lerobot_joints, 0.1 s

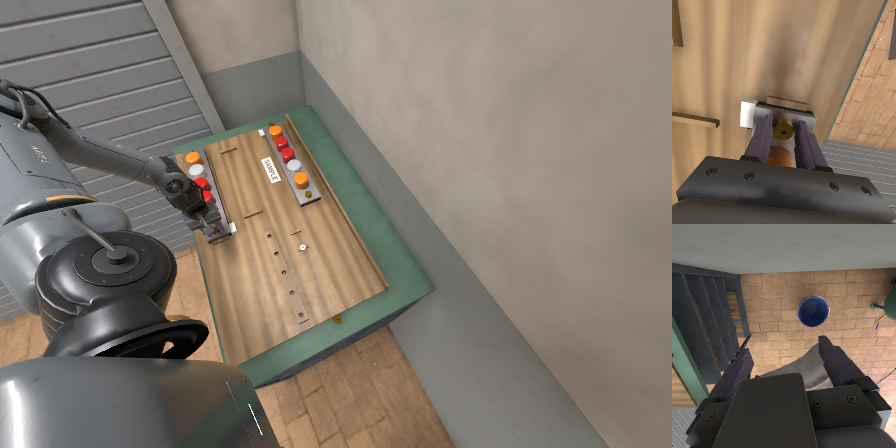R joints -36 132 16 130 -49 9 153, 363 -336 267, 0 0 -100, 0 -100 0, 94. L joints 52 108 -118 102 -25 0 164, 83 627 53, 0 0 -100, -99 13 0, 33. Torso joints 597. Base. Head 55 61. Camera 197 54 832, 27 40 -87, 82 -57 0
{"right_j1.pos": -35.7, "right_j2.pos": 131.6, "right_j3.pos": 16.4, "right_j4.pos": 130.2, "right_j5.pos": -49.2, "right_j6.pos": 9.3, "right_j7.pos": 152.8, "right_grip.pos": 100, "left_j1.pos": 51.9, "left_j2.pos": 108.0, "left_j3.pos": -117.6, "left_j4.pos": 102.3, "left_j5.pos": -25.1, "left_j6.pos": -0.2, "left_j7.pos": 163.6, "left_grip.pos": 35, "t1.pos": 596.5, "forward.pos": 0.0, "left.pos": 0.0, "turn_left.pos": 0.0, "pan.pos": 55.5, "tilt.pos": 61.0}

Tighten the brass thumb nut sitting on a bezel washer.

{"right_j1.pos": -35.7, "right_j2.pos": 131.6, "right_j3.pos": 16.4, "right_j4.pos": 130.2, "right_j5.pos": -49.2, "right_j6.pos": 9.3, "right_j7.pos": 152.8, "right_grip.pos": 100, "left_j1.pos": 51.9, "left_j2.pos": 108.0, "left_j3.pos": -117.6, "left_j4.pos": 102.3, "left_j5.pos": -25.1, "left_j6.pos": -0.2, "left_j7.pos": 163.4, "left_grip.pos": 0, "t1.pos": 596.5, "forward.pos": -0.2, "left.pos": 0.0, "turn_left.pos": 0.0, "pan.pos": 55.4, "tilt.pos": 61.0}
